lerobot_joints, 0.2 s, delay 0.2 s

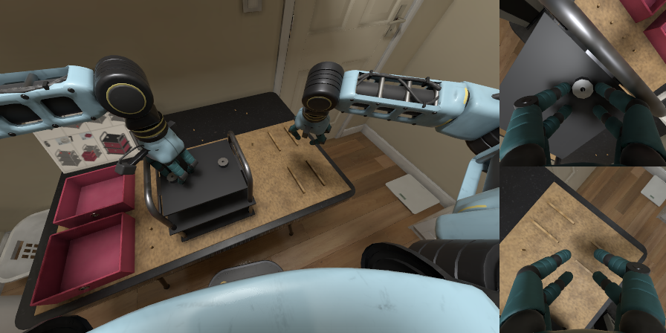R joints 102 61 -98 123 71 -94 -170, 471 -271 207, 32 -27 -91, -64 -77 0, 30, tips 18 -23 131, 19 23 131, -19 23 131, -19 -23 131. L joints 115 43 -104 119 107 -85 -55, 392 120 228, 0 0 -100, 61 79 0, 32, tips 19 24 131, 19 -24 131, -19 -24 131, -19 23 131. Torso joints 633. Base. Camera 125 -15 583, 56 -11 -82, -19 -98 0
{"right_j1.pos": 101.7, "right_j2.pos": 61.2, "right_j3.pos": -97.7, "right_j4.pos": 122.6, "right_j5.pos": 71.3, "right_j6.pos": -93.8, "right_j7.pos": -169.5, "right_grip.pos": 27, "right_thumb_x.pos": 18.1, "right_thumb_y.pos": -23.2, "right_thumb_z.pos": 130.9, "right_index_x.pos": 18.6, "right_index_y.pos": 22.7, "right_index_z.pos": 130.7, "right_middle_x.pos": -18.6, "right_middle_y.pos": 22.5, "right_middle_z.pos": 130.7, "right_ring_x.pos": -18.6, "right_ring_y.pos": -22.7, "right_ring_z.pos": 130.7, "left_j1.pos": 115.0, "left_j2.pos": 42.9, "left_j3.pos": -103.5, "left_j4.pos": 118.6, "left_j5.pos": 107.5, "left_j6.pos": -84.9, "left_j7.pos": -55.2, "left_grip.pos": 29, "left_thumb_x.pos": 18.6, "left_thumb_y.pos": 24.1, "left_thumb_z.pos": 130.8, "left_index_x.pos": 18.6, "left_index_y.pos": -24.2, "left_index_z.pos": 130.8, "left_middle_x.pos": -18.6, "left_middle_y.pos": -23.7, "left_middle_z.pos": 130.8, "left_ring_x.pos": -18.6, "left_ring_y.pos": 23.3, "left_ring_z.pos": 130.6, "t1.pos": 633.1, "forward.pos": 0.0, "left.pos": 0.0, "turn_left.pos": 0.0}

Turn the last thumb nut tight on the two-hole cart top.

{"right_j1.pos": 101.7, "right_j2.pos": 61.2, "right_j3.pos": -97.7, "right_j4.pos": 122.6, "right_j5.pos": 71.3, "right_j6.pos": -93.8, "right_j7.pos": -169.5, "right_grip.pos": 27, "right_thumb_x.pos": 18.1, "right_thumb_y.pos": -23.4, "right_thumb_z.pos": 130.9, "right_index_x.pos": 18.6, "right_index_y.pos": 22.8, "right_index_z.pos": 130.6, "right_middle_x.pos": -18.6, "right_middle_y.pos": 22.9, "right_middle_z.pos": 130.8, "right_ring_x.pos": -18.6, "right_ring_y.pos": -23.0, "right_ring_z.pos": 130.8, "left_j1.pos": 114.9, "left_j2.pos": 43.1, "left_j3.pos": -103.6, "left_j4.pos": 118.6, "left_j5.pos": 107.4, "left_j6.pos": -84.8, "left_j7.pos": -55.3, "left_grip.pos": 9, "left_thumb_x.pos": 18.6, "left_thumb_y.pos": 15.7, "left_thumb_z.pos": 129.8, "left_index_x.pos": 18.6, "left_index_y.pos": -12.3, "left_index_z.pos": 128.8, "left_middle_x.pos": -18.6, "left_middle_y.pos": -12.3, "left_middle_z.pos": 128.8, "left_ring_x.pos": -18.6, "left_ring_y.pos": 12.0, "left_ring_z.pos": 128.6, "t1.pos": 633.1, "forward.pos": -0.1, "left.pos": -0.1, "turn_left.pos": 0.0}
